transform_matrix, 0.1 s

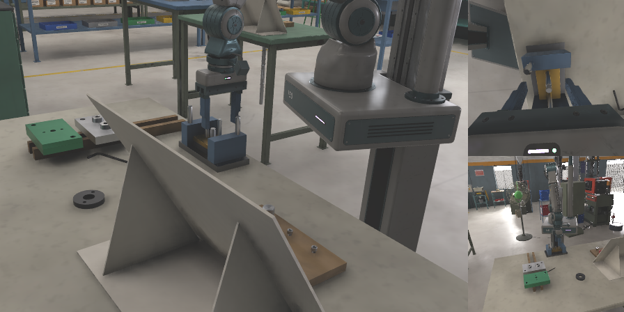R 386 50 916, 1 0 -100, 93 36 1, 70. Base. Camera 620 1087 1294, -23 -89 -40, -97 24 3
matrix: -0.361 0.933 0.006 0.386 0.933 0.361 -0.003 0.050 -0.005 0.005 -1.000 0.916; gripper: 0.070
base: 0.000 0.000 0.000

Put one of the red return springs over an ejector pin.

matrix: -0.361 0.932 0.004 0.357 0.932 0.362 -0.003 0.095 -0.004 0.003 -1.000 0.924
